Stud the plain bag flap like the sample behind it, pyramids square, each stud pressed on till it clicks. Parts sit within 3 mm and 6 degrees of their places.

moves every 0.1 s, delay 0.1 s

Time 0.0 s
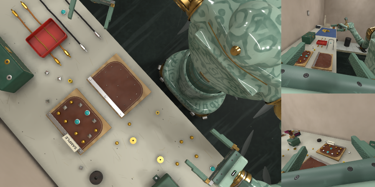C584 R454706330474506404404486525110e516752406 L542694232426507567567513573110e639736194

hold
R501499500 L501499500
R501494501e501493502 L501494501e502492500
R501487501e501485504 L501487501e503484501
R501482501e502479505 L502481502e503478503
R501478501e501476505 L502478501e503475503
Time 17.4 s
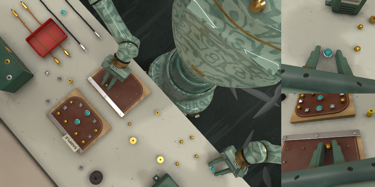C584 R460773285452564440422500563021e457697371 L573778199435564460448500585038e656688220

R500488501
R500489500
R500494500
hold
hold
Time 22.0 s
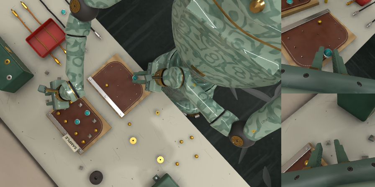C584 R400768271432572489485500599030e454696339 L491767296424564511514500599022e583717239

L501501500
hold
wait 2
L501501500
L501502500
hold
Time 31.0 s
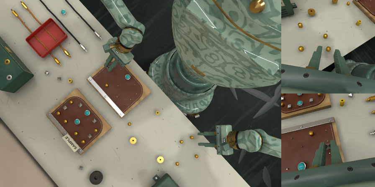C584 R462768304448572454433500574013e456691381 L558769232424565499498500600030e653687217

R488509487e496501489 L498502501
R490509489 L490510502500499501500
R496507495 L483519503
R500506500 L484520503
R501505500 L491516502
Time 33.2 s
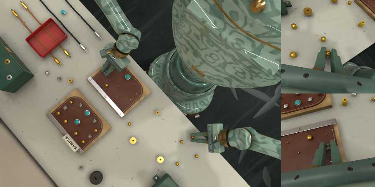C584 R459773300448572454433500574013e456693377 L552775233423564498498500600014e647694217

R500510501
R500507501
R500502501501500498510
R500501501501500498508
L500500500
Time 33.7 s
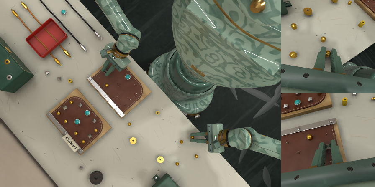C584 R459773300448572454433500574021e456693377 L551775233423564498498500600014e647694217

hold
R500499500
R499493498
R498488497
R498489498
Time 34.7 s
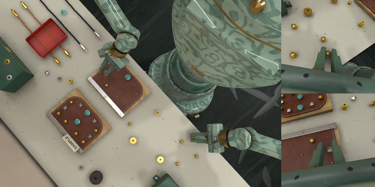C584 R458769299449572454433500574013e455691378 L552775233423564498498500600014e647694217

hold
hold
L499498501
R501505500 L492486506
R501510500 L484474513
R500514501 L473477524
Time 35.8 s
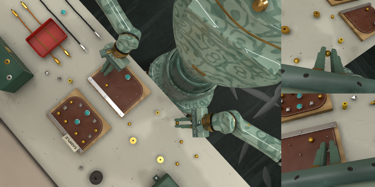C584 R458771299447570453433499575009e456693377 L530765252423564498498500600014e625704216

R501496501 L456501536
R498485499 L457500537
R490478499500504500500 L460500536
R479478498500508501500 L462502534
R469486496499513502500 L467507528
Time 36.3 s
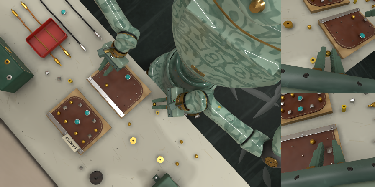C584 R455765299446572456436500577021e454689378 L507765271423564498498500600014e601715227

R462494496499517503505 L475510521
R460498496499519503500 L488507511
R459499495499519503507 L497503504
R459500495499519503500e497505482
R460502496499519503500
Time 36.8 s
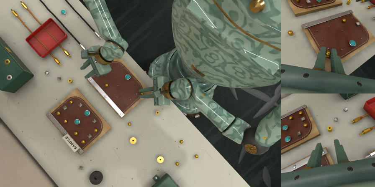C584 R437762297433569471460499592030e454691374 L499768278423564498497500600014e594718233

R461506497499519503500
R463510497499518503500
R468515497499515503500
R475517498499512502500
R486512499500507501500
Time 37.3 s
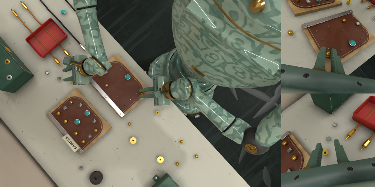C584 R416767295424565495494500600030e454697361 L499768278423564498498500600014e594718233

hold
hold
hold
hold
hold
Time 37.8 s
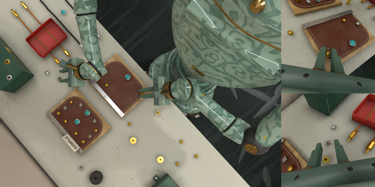C584 R413768295424565498498500600030e455698359 L499768278423564498498500600014e594718233

L490505501
R499502500 L482509501
R491511498500501500500 L485509501
R484519497500502501500 L493507501
R486519497 L498505500
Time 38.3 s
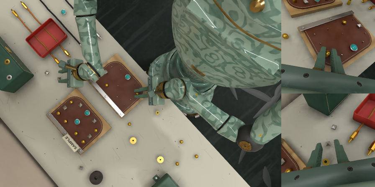C584 R410772294423564500499500600030e456700357 L493771279424564498498500600014e589718235

R492515498 L500504501
R496510500 L500504501
R498507500 L500505500
hold
L501503500
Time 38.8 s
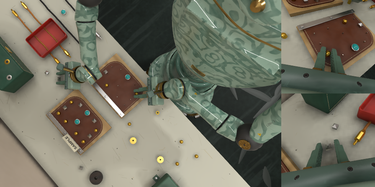C584 R407777294423564500500500600030e457701354 L493773279423564498498500600014e589718236

hold
R500501500500500499470
hold
R499501500500500500500
hold
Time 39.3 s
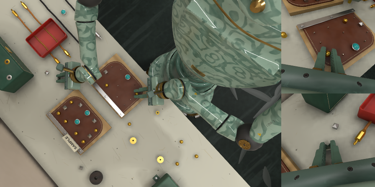C584 R407777294423564500499500600013e457701354 L493773279423564498498500600014e589718236

R500500500
R500495500
R500489501
R500491501
R501497500
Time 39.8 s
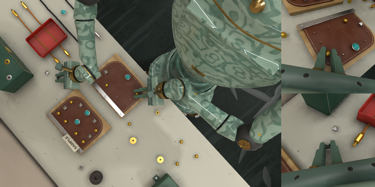C584 R407774294423564500499500600013e456700355 L493773279423564498498500600014e589718236

R500500500
hold
L500501500500500500510
L500501500500500500507
hold
hold
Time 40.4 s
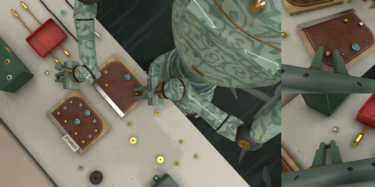C584 R407774294423564500499500600013e456700355 L493773279424564498498500600021e589718236

L501499500
L501494501
L501490500
L501491500
L501495500
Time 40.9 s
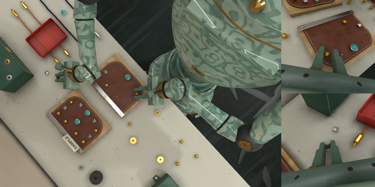C584 R407774294423564500499500600013e456700355 L493770279423564498498500600021e590718235

L500498500
hold
hold
L500500500500500500486
hold
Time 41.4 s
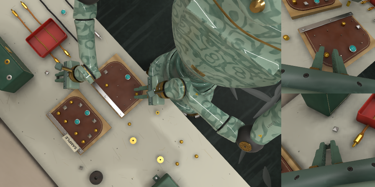C584 R407774294423564500499500600013e456700355 L493769279424564498498500600021e589717235

hold
hold
R502498500 L501502500
R508487501500498500500 L501506500
R516476503500495500500 L501509500
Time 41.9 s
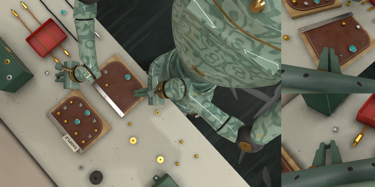C584 R408772294423564499498500600013e455699357 L493770279424564498498500600003e590718235

R529477506499490500500 L500511501
R541486508500487500500 L501514501
R548495509500486500500 L501516500
R549500509500485500500e502496519 L500516501
R549502509500485500500 L501511501
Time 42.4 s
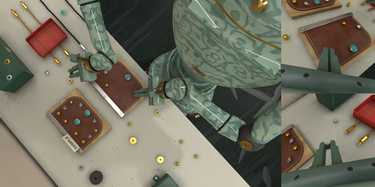C584 R430764298425564481476500597013e455694370 L493770279422562498498500600003e590718235

R549502509500485499500 L501506501
R550502509500485499500 L500499501
R551501510500485500500 L502491500
R551500510500485500500 L509482492
R550500509500485500500 L519479482500499499504
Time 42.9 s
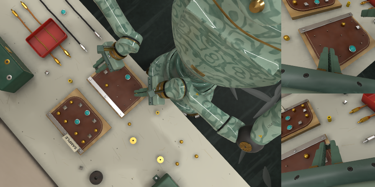C584 R456764303434564462451500587013e458695377 L495767278423564498498500600003e591717232

R549502508500486500500 L530485472500498500500
R547504508499487500500 L538494465500497500507
R539507507499490500500e507509500 L542500461500497500500
R528509506500493500500 L542501460500497500506
R514507503 L542501461500497500500
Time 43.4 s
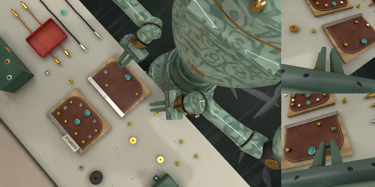C584 R478767307442564449434500575013e462700379 L514762259424565495493500600017e612710220

R505504501 L541501461500497500506
L541501461500497500500
L542501461500496500507
L542501461500496500500
L542501461500497500500
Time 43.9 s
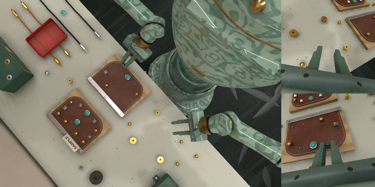C584 R479767307443564449433500575013e462700379 L536762239425565490487500599030e636697213

L542501462500497500500
L542502462500497500500
L540507463500497500500
L537511464499497500500
L530516471
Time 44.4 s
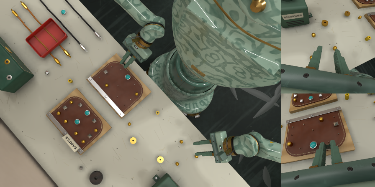C584 R479767307443564449433500575013e462700379 L557765219425565486482500598030e654684215

L522518480500499500500
L512513490
hold
hold
L500501500
hold
